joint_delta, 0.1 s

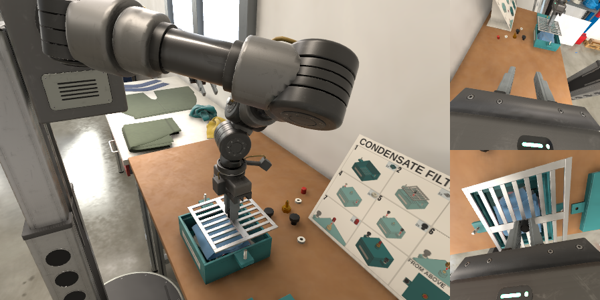R joints 80 46 -121 129 -63 -29 -14, 331 -298 955, 0 0 -100, 5 -100 0, 17. L joints 79 61 -103 100 -30 36 48, 488 240 1100, -2 -85 -53, -100 1 1, 40. Torso joints 917. Base. Camera 81 -813 1454, 36 80 -48, 91 -41 0

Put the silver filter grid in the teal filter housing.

R472460488496511468532492 L500500500501500499501500 B500500500
